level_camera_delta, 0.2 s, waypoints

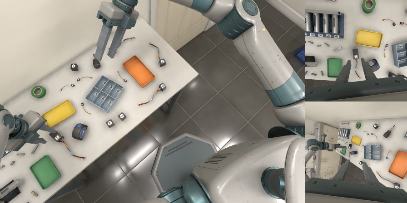R -149 534 336, -43 75 -49, 50 66 56, 52. L -404 728 82, 0 100 0, 60 0 80, 41. Base. Camera 840, 3 95 30, 100 -3 0

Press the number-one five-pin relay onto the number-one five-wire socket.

done
